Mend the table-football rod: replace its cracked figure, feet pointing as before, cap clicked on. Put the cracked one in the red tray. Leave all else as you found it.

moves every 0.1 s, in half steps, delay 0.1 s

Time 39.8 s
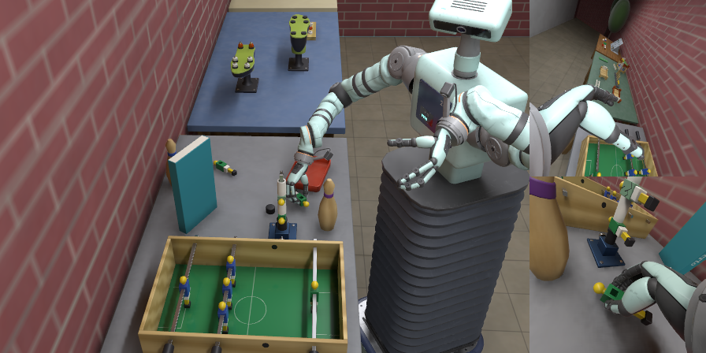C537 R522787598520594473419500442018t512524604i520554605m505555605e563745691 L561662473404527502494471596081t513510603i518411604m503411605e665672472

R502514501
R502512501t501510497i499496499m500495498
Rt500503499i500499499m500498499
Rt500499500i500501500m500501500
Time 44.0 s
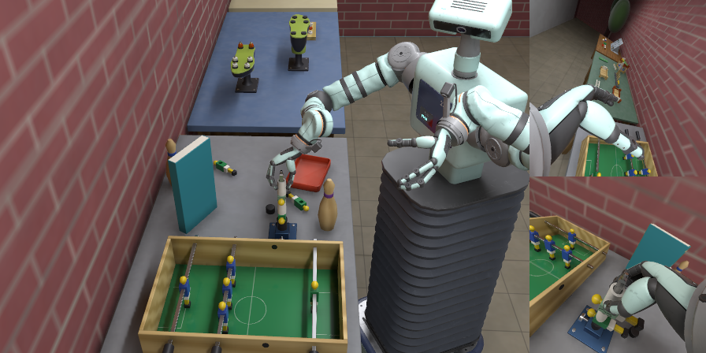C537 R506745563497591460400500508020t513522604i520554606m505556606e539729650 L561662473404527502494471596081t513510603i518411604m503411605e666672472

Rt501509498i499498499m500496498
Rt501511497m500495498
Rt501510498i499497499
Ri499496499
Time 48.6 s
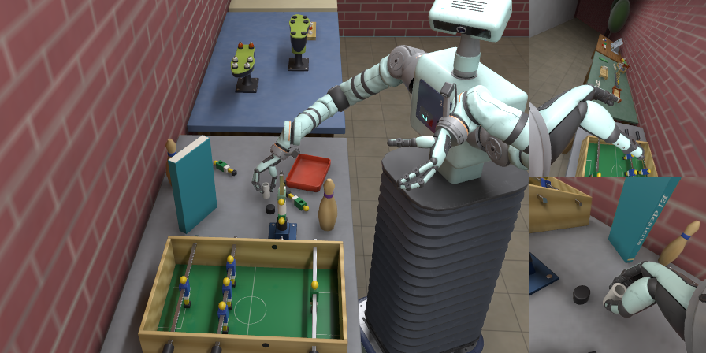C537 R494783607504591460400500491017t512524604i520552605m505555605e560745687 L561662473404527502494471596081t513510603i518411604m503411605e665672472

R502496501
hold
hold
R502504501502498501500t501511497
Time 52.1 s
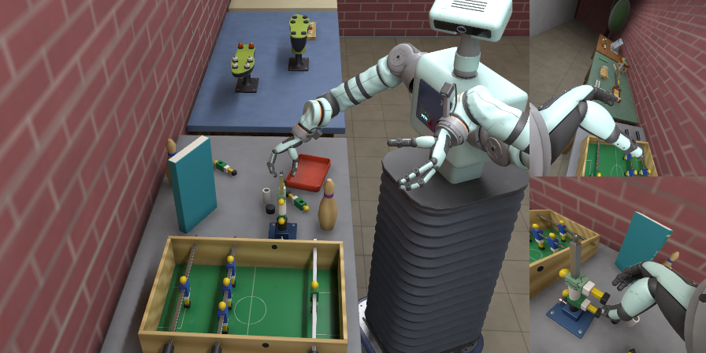C537 R508748580497590457400500506038t512514604i520564605m505565605e548741667 L561662473404527502494471596081t513510603i518411604m503411605e665671472

R495508443497504501500
R499518460
R500522471t500503500i500498500m500497500
R499520478t500508500i500492500m500491500
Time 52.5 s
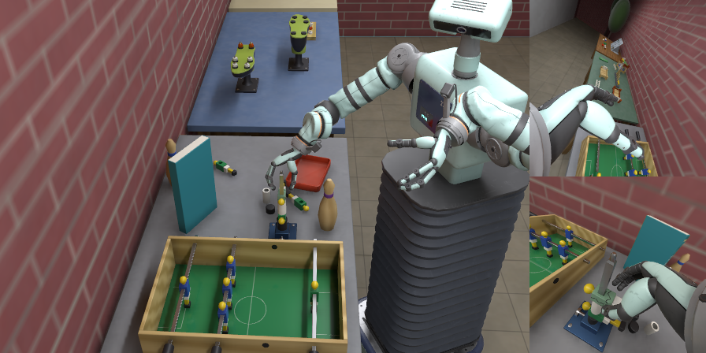C537 R506750568496589455400500508038t512514604i520564605m505565605e546741654 L561662473404527502494471596081t513510603i518411604m503411605e665672472

R498516479t500504500i501496500m500496500
R501508489t501505499i500498500m500498499
Rt501500500i500499500m500498500
R501498503t500503500i500496500m500495500
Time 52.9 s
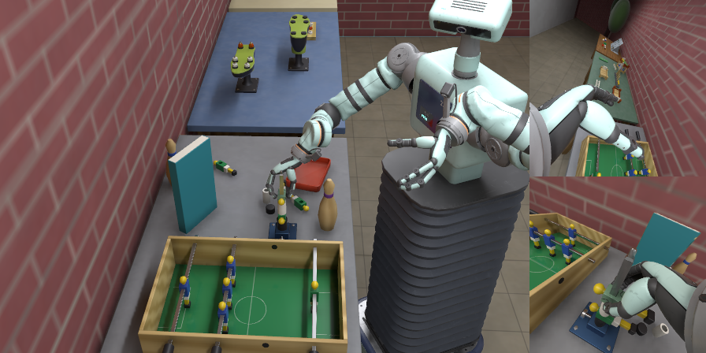C537 R506754564496589455400500508026t513521604i520560605m505559605e547742650 L561662473404527502494471596081t513510603i518411604m503411605e666672472

Rm500496500
Rt500503500i500496500m500495500
Rt500503500i500496500m500499500
Rt500499500i500495500
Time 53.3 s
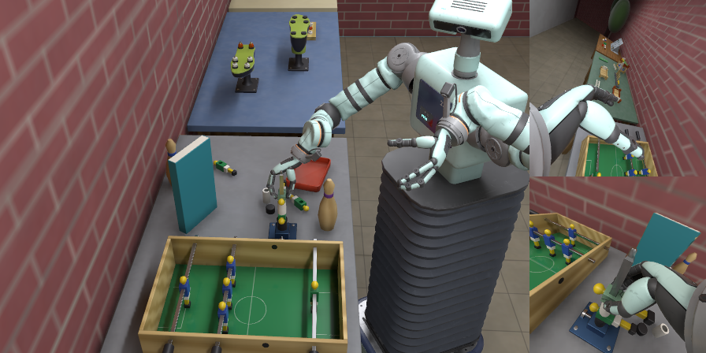C537 R506754564496589455400500508021t513522604i520556605m505555606e546742650 L561662473404527502494471596081t513510603i518411604m503411605e666672472

Rt500502500i500499500m500498499
Rt501508498i499497499m500495498
Rt501513496i499495498m500493497
hold
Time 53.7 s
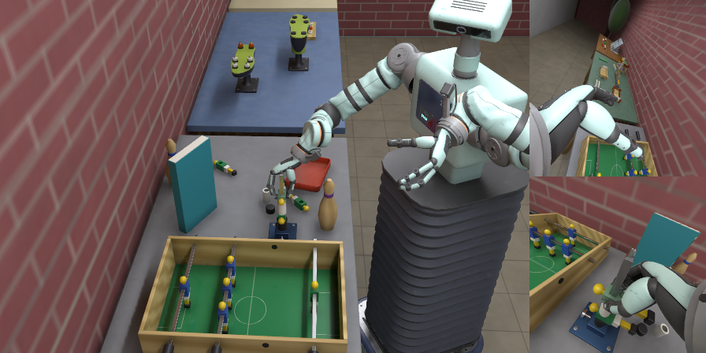C537 R506754564496589455400500508019t513523604i520555605m505555605e546742650 L561662473404527502494471596081t513510603i518411604m503411605e666672472

Rt501513497i499493498m500493498
Rt501512497
hold
hold
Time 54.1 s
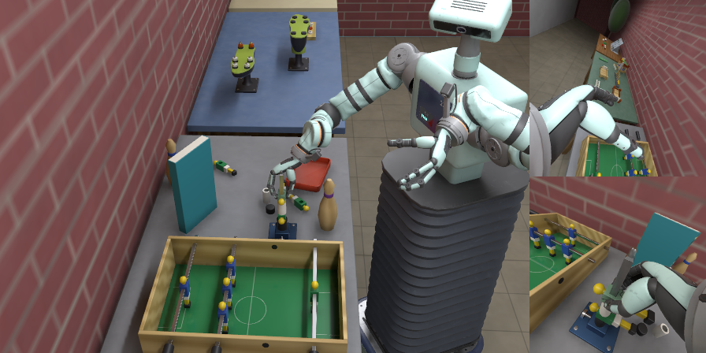C537 R506754564496589455400500508018t513524604i520554605m506554605e547742650 L561662473404527502494471596081t513510603i518411604m503411605e666672472

R503482503
R503464503
R504444502
R503428503e481470485
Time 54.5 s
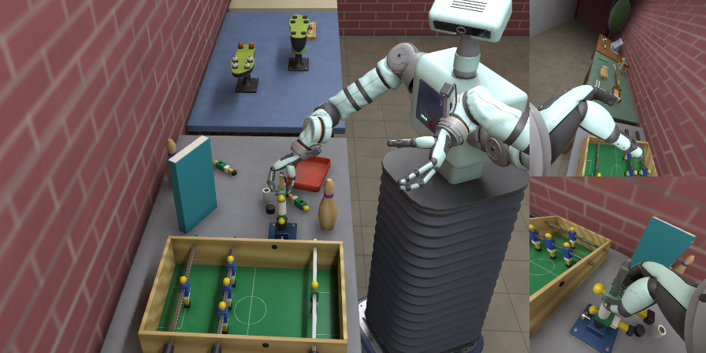C537 R506749564496589455400500508018t513524604i520554605m506554605e546741649 L561662473404527502494471596081t513510603i518411604m503411605e666672472

R503422503
R501420503
R502420501
R503424503
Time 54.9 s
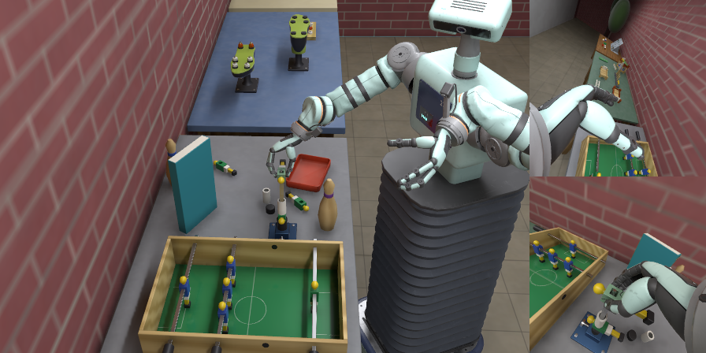C537 R506732564496589455400500508018t513524604i520554605m506554605e542734645 L561662473404527502494471596081t513510603i518411604m503411605e666672472

R507444514500498500500
R509468528500496500500
R516504547500492500500
R523534566500490500500
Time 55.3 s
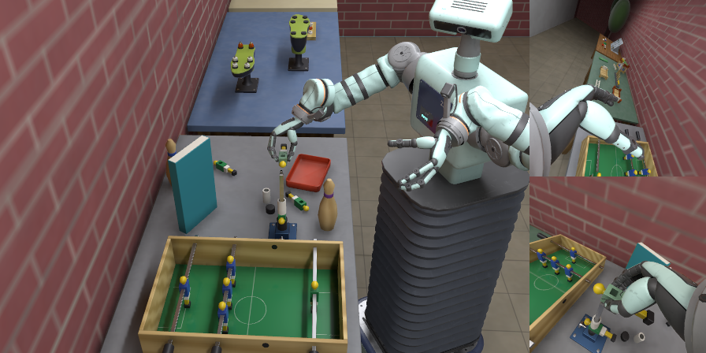C537 R508724569498589455400500505018t513524604i520554605m506554605e540730647 L561662473404527502494471596081t513510603i518411604m503411605e666672472

R526550578500488500500
R528558583501486498500
R530560584501484498500
R531560585500484500500
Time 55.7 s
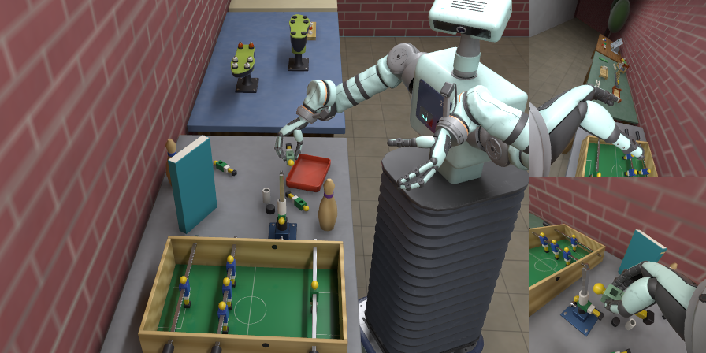C537 R513735584502589455400500496018t513524604i520554605m506554605e545739662 L561662473404527502494471596081t513510603i518411604m503411605e666672472

R531562585500486500500
R529562586503486499500
R530560584503486499500
R530558584501486498500
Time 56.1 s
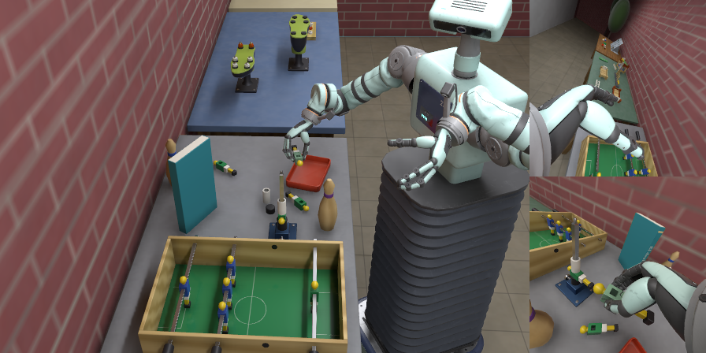C537 R521750605507590456401500483018t513524604i520554605m506554605e565749688 L561662473404527502494471596081t513510603i518411604m503411605e666672472

R530560584501486498500e595514577
R530560584500486500500e601508568
R529560581500486500500e599496563
R529560580502486501500e592488553
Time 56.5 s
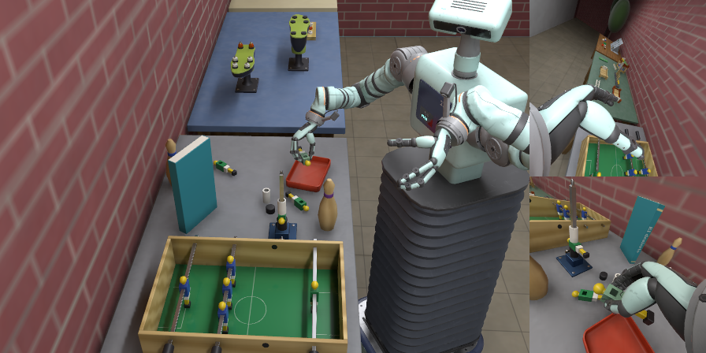C537 R527762621512589457403500474018t513524604i520554605m506554605e582751701 L561662473404527502494471596081t513510603i518411604m503411605e665672472

R527560574502486501500e585488541
R522558563502488501500e569490527
R514548537e544498509
R507536514501498498500e521508497
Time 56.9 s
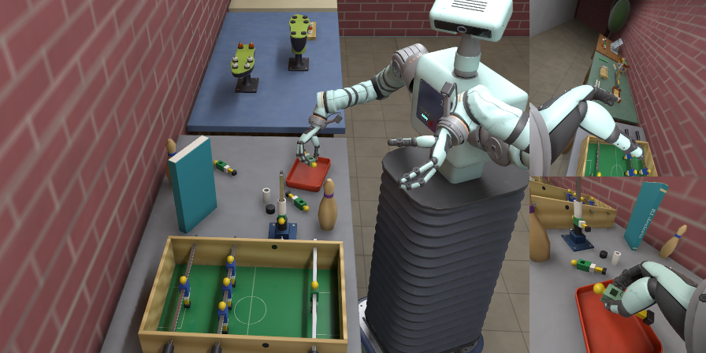C537 R532776636515590459406500465018t513524604i520554605m506554605e600748710 L561662473404527502494472596081t513510603i518411604m503411605e665671472

R501520503
hold
hold
hold
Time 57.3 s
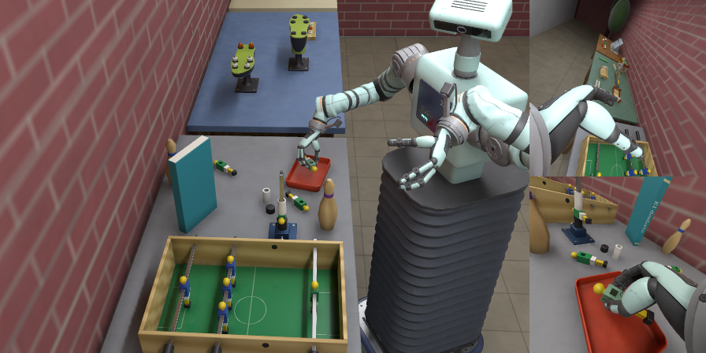C537 R532780636516590459406501465018t513524604i520554605m506554605e603749709 L561662473404527502494471596081t513510603i518411604m503411605e665672472

hold
R501510503501500503500
R501524503505500504500
R501532503505500504500
R503534503505500504500
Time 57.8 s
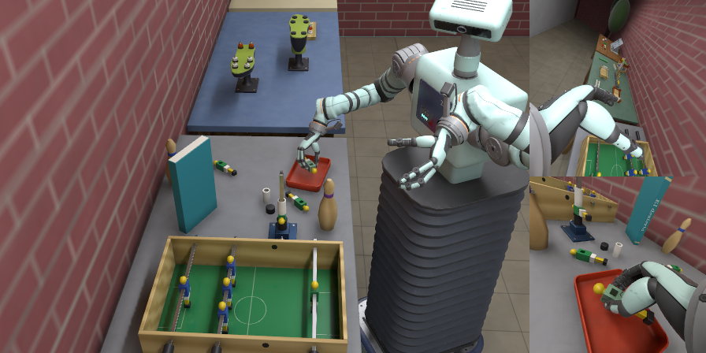C537 R532783637515591461406500465018t513524604i520554605m506554605e604751709 L561662473404527502494472596081t513510603i518411604m503411605e665672472

R503528503
R502518501t501509498i500496499m499494498
R500510500t500503499i500498499m500498499
Rt500499500i500501500m500501500
